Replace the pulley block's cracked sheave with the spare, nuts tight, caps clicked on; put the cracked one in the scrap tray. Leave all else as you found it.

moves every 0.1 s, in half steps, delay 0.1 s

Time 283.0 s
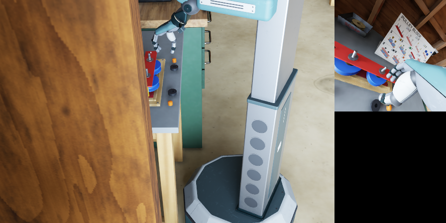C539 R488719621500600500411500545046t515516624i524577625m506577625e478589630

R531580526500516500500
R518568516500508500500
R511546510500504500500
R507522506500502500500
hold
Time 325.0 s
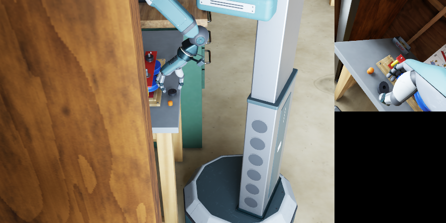C539 R490739580500600500401500487046t515517624i524578626m507578626e470613581

R500518500
R500510500
hold
hold
hold
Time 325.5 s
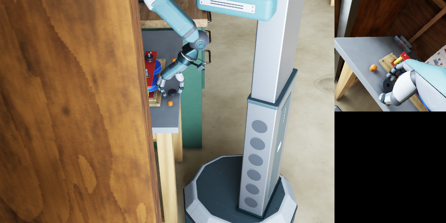C539 R491742580500600500401500487046t515517624i524578626m507578626e471615581

Rt500505500i500494500m500494500
hold
Ri500494500m500494500
Rt500504500i500494500m500494500
Rt500504500i500494500m500494500
Rt500504500i500494500m500494500
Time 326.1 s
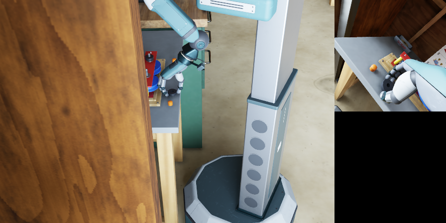C539 R491742580500600500401500487031t515523625i524568626m506568626e471615581

Rt500501500i499499500m500499500
Rt501506499i499497499m500497499
Rt501512497i499495498m500496497
Rt501514497i499494498m500494497
Ri499494498
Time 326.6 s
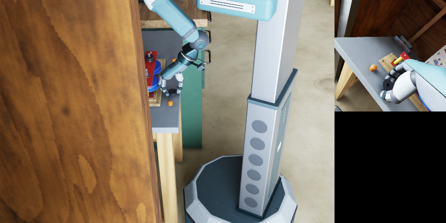C539 R491742580500600500401500487028t515524624i524567625m507567625e471615581

Rt501513497i499492498m499493498
hold
hold
R500480500
R498458501
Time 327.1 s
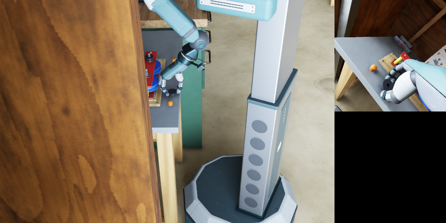C539 R491741580500600500401500487027t515524624i524566625m506566625e470614581

R491434504500502500500
R482418508500504500500
R470406511500506500500
R461406515500508500500
R440428524500510500500
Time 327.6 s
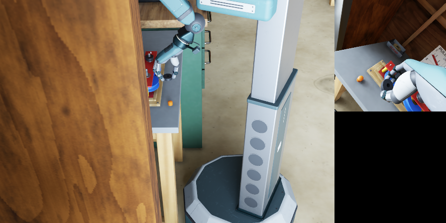C539 R485720582500600500400500491027t515524624i524566625m506566625e469590585

R424454531500512500500
R422480531500512500500
R433494527500510500500
R455504517500506500500
R474508511500504500500
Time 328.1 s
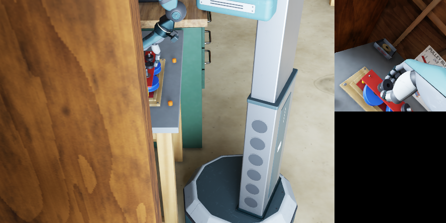C539 R468714589500600500400500501027t515524624i524566625m506566625e471577592

R490508507
R497504503
hold
hold
R500502500
R499506498
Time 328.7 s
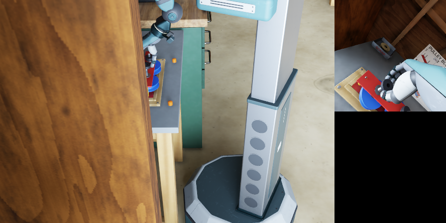C539 R466715589500600500400500501027t515524624i524566625m506566625e471578593

R499508498t500514497m500494499
R500508500
R500508500
R500506500
R500504500
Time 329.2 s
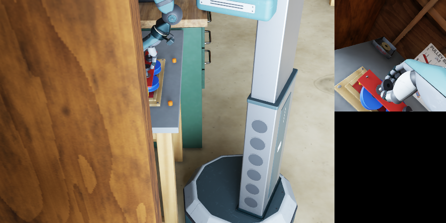C539 R466717589500600500400500501027t514524624i524566625m506566626e471580593

hold
hold
hold
R500506500
R500512500
R500514500
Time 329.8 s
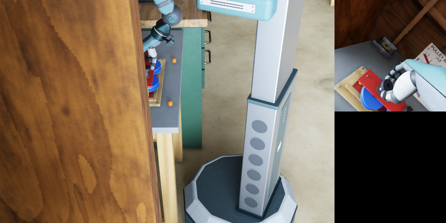C539 R466719589500600500400500501027t514524624i524566625m506566626e470582593

R500514500
R500514500
R500514500
R500508500
hold
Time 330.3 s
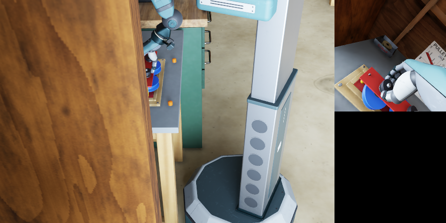C539 R466722589500600500400500501027t514524624i524566625m506566626e470585593

hold
Rt501507499i499497500m500497499
Rt500499500i500499500m500499500
Rt500498500i500502500m500502500
Rt500496500i500504500m500504500
Rt500493500i500509500m500511500
Rt501494500m500509499
Rt501498500m500505499
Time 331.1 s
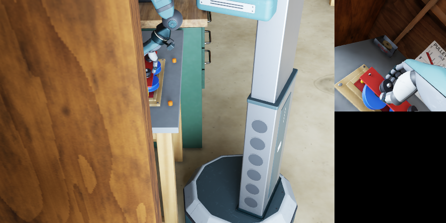C539 R466722589500600500400500501044t514517624i524575626m506576626e470585593

hold
hold
Rm500499500
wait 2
R484504489501496493500
R468506477501492487500
R465502474500492489500
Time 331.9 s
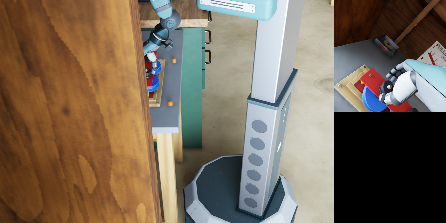C539 R464723587505600500400505498047t514514625i524576626m506576625e470583591

R467500479500494496500t501503500
R467498488t501506500
R464498498500500500500t500509499
R466498512500504500500t498510499
R471500523500506500500t495509499
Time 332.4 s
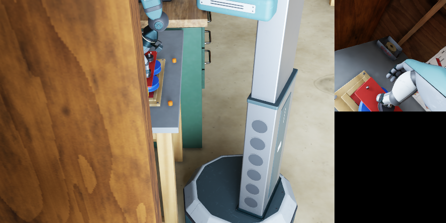C539 R456723585507600500400507497044t521517624i524576626m506576625e470581589

R484500533500508500500t492506499
R497500538500510500500t492501500
R511500536500510500500t493498500
R522500530501508502500t498496500
R529500516t501495501
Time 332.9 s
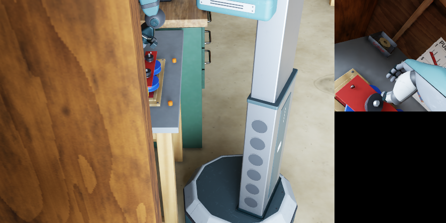C539 R455723593507600500400507505038t512523623i524576626m506576625e471581596

R535502506500502500500t503493501
R533502495
R531502487500496500500t504492501
R523500477500494500500t507492501
R515500469500492500500t509494501
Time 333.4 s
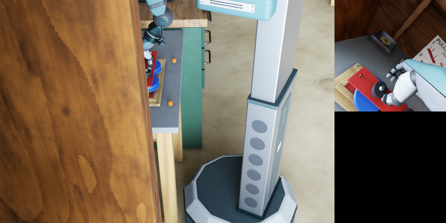C539 R463723592507600500400507503046t510515624i524576626m506576625e470582595

R501500467500490500500t509498500
R491500469500490500500t508502500
R483500475500492500500t504503500
R476498480t501504500
R471498489t499505500
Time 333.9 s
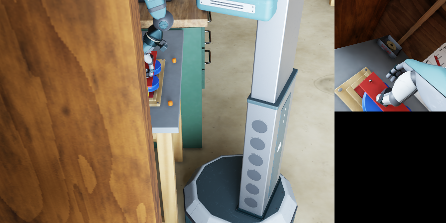C539 R460723585507600500400507496048t520513625i524576626m506576625e470582589

R467500499t498505500
R469500513500504500500t497505500
R474500525500506500500t495505500
R486500532500508500500t493504499
R499500538500510500500t492501499
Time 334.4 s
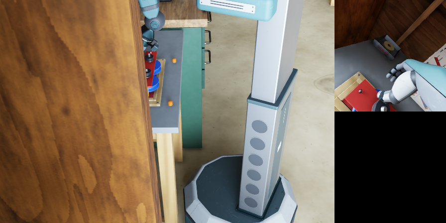C539 R453723588507600500400507500040t520521624i524576626m506576625e470581592

R513500536500510500500t492499500
R523502529500508500500t494496500
R532502519t496495500
R535502506500502500500t499494500
R535500496500500500500t501492501
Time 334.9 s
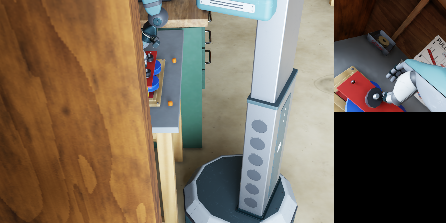C539 R458723594507600500400507506039t510522623i524576626m506576625e470581597

R531500487500496500500t503492501
R523500477500492500500t504493501
R513502470500492500500t506495501
R502500469500490500500t508498501
R493500468500490500500t508502501
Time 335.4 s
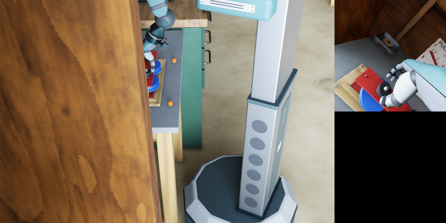C539 R463723588507600500400507500050t512511625i524576626m506576625e470582592

R482500473500492500500t506504500
R476500480t503506500
R471498489t501506499
R467498499t500508499
R466500512500504500500t498508499
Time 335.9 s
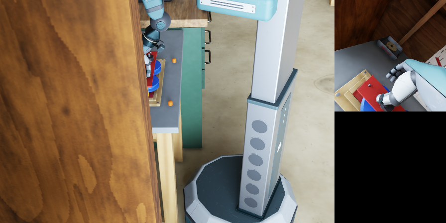C539 R458723584507600500400507496047t520514625i524576626m506576625e470581589

R471500523500506500500t496507499
R484500533500508500500t494505500
R497500538500510500500t493502500
R513500536500510500500t493499500
R523500529500508500500t496498500
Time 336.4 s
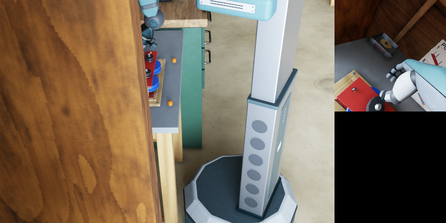C539 R454723592507600500400507504037t515524624i524576626m506576625e471581595

R531500517t497495501
R534500507500502500500t499494501
R533502496500500500500t501492501
R533502486500496500500t503491501
R531500476500492500500t505491501
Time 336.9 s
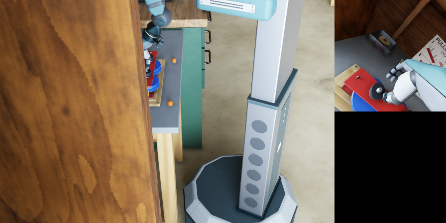C539 R462723593507600500400507505042t509519624i524576626m506576625e470582596

R529500472500492500500t507494501
R518500481t507497500
R508500492500498500500t502501500
Rt500503500
R500500500
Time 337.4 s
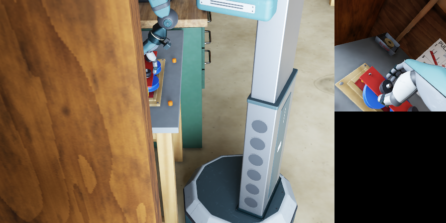C539 R466723589507600500400507501046t516515625i524576626m506576625e470583593

R497500497t499502500
R487502486500496500500
R477504477500492500500t500501500
R472502475500492500500
R470500480500494500500
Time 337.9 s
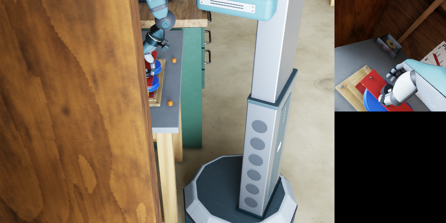C539 R462724586507600500400507497048t516513625i524576626m506576625e470582590

R467500488t500506499
R462498499
R466498512499504503500t497509499
R471498523499508503500t495508499
R484500533500510500500t492505499
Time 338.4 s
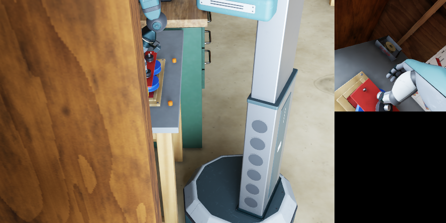C539 R454723586507600500400507499041t520521624i524576626m506576625e470581591

R497500538500510500500t492501500
R511500536500510500500t493498500
R523500529500508500500t495496501
R529500516t499495501
R534502507t501494501
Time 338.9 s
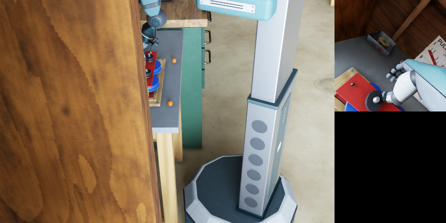C539 R457723594507600499400507506037t510524623i524576626m506576625e470581597

R533502496t503492501
R531502487500496500500t505491501
R523500477500492500500t506492501
R514500472500492500500t508494501
R502500469500492500500t508498500
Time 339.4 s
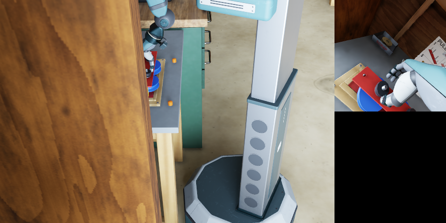C539 R463723590507600500400507502049t512512625i524576626m506576625e470583594

R493500468500490500500t507502500
R482500473500492500500t504504500
R476500480500494500500t502505500
R469500489t500506500
R469500498500500500500t499506500
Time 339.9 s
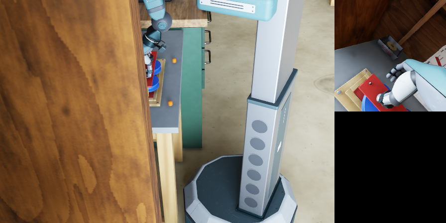C539 R459724584507600501400507495048t520513625i524576626m506576625e470582589

R470498511500504500500t497506499
R474498525500508500500t496506499
R484500533500510500500t494505499
R497500538500510500500t492502500
R511500536500510500500t492499500
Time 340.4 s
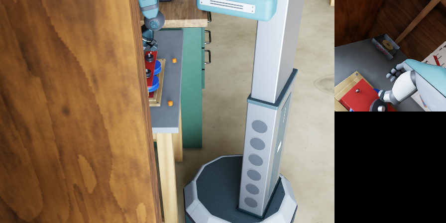C539 R453723590507600500400507502038t518523624i524576626m506576625e470581594

R523500529500508500500t494496500
R529500518t497495501
R534502507500502500500t499494501
R535502496500500500500t501492501
R533502486500496500500t503491501
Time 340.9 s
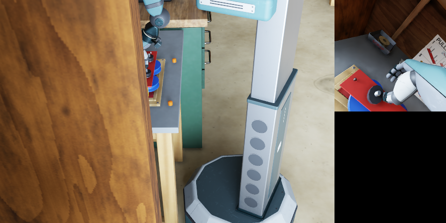C539 R460723594507600499400507506039t509522624i524576626m506576625e470582597

R525500476500492500500t505492501
R514500472500492500500t508494501
R504500468500492500500t508498501
R494500470500492500500t508501500
R482500473500492500500t506504500
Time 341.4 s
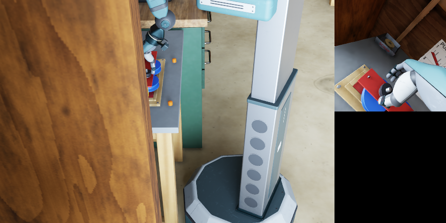C539 R463723587507600500400507498050t516511625i524576626m506576625e470583591

R476500480500494500500t503505500
R471500489t501506500
R467500499500500500500t499507499
R468500512500504500500t498506499
R473498523500506500500t496506499
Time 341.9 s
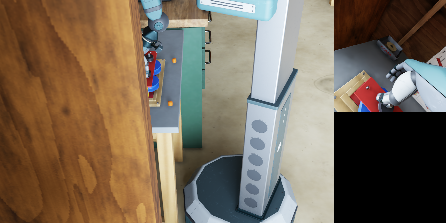C539 R456724585507600500400507497045t521516624i524576626m506576625e470582589

R486498532500510500500t494505500
R497500538500510500500t493502500
R511500536500510500500t493499500
R523500529500508500500t494496500
R529500518t497495500
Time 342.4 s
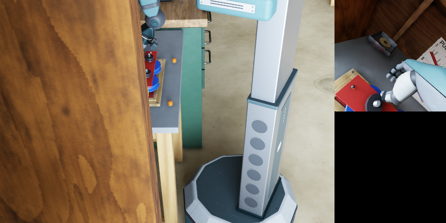C539 R455723593507600499400507505038t514523624i524576626m506576625e470581596

R535502506t498494501
R535502496t500492501
R533502486500496500500t503491501
R532500478500494500500t505491501
R529500472500492500500t508493501
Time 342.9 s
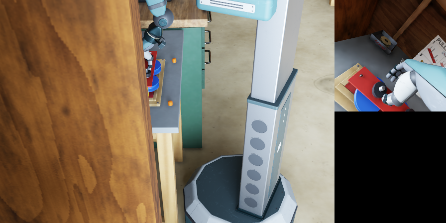C539 R463723592507600500400507503046t509515624i524576626m506576625e470583595

R520500481t508497501
Rt503502500
Rt500504500
hold
R498500496
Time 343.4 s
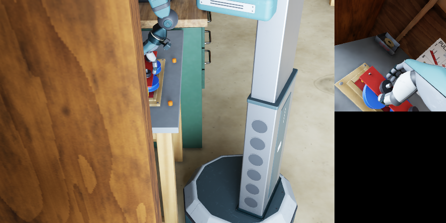C539 R466723589507600500400507501045t516516625i524576626m506576625e470583593

R487502486500496500500
R477502477500492500500t499501500
R472502475500492500500
R470500480500494500500
R467500488t500506499
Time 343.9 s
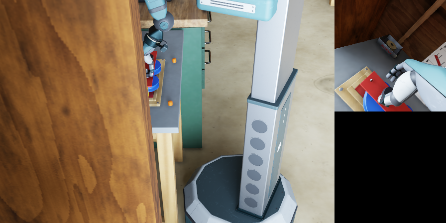C539 R461724585507600500400507496050t516511625i524576626m506576625e470583589

R462500499t499508499
R464498513500504500500t498510499
R471498523500506500500t495509499
R484498533500508500500t492506499
R497500538501510502500t492501500
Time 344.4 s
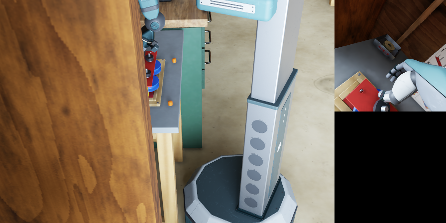C539 R454724588507600500400507500038t518523624i524576626m506576625e470581592

R510500537500510500500t494498500
R519500533500510500500t500496501
R529500527500508500500t501494501
R537500519501506502500t502496501
R540500502500500500500t502496500
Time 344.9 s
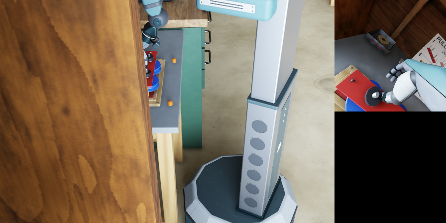C539 R459724596507600499401507508042t513520624i524576626m506576625e470582599

R539500485500496500500t502497500
R529500470500490500500t501499500
R519500463500488500500
R510500472
hold
